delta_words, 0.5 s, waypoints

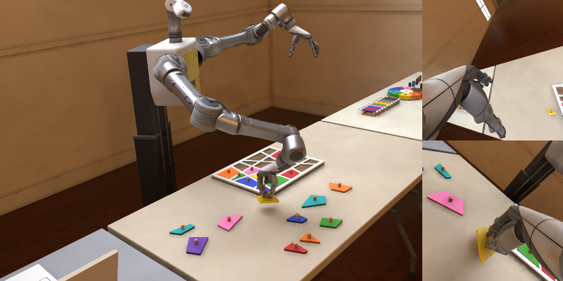R 166 824 1545, 0 100 -1, -79 1 61, 5, tips 17 40 135, 26 63 136, 7 60 136, -11 44 67. L 431 415 2220, 0 100 0, -97 0 24, 104, tips 9 10 133, 25 -112 135, 7 -113 135, -11 -113 131. Base. Camera 892, -2 35 93, 100 7 0

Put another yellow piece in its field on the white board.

R left 43 up 21 away 201 cw 31 close 5t501504499i499497499m500498499r500499500 L right 0 tipaway 0 B500500500
